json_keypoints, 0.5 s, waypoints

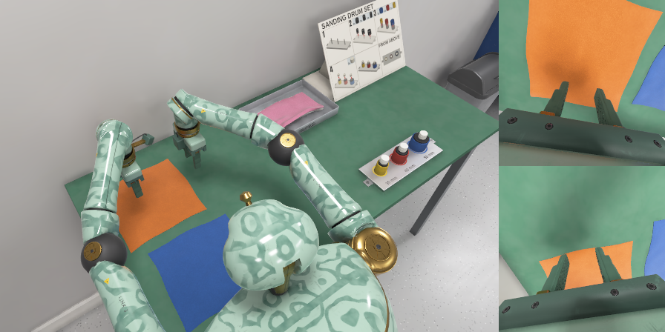R 691 -92 97, 0 1 -100, -100 0 0, 45. L 693 98 97, 0 -1 -100, -100 0 0, 45. Base. Camera -29 208 958, 53 -38 -76, -58 -82 0
{"right": {"points": [690.8, -92.7, 217.4, 723.9, -92.0, 97.5, 658.5, -91.9, 97.3]}, "left": {"points": [693.2, 99.2, 217.3, 661.1, 97.8, 97.3, 725.6, 97.5, 97.3]}, "base": [0.0, 0.0, 0.000]}

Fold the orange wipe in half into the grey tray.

{"right": {"points": [690.8, -93.7, 217.3, 723.9, -92.8, 97.4, 658.6, -92.6, 97.2]}, "left": {"points": [693.2, 98.2, 217.3, 661.1, 97.1, 97.3, 725.6, 96.8, 97.4]}, "base": [0.0, 59.3, -0.001]}
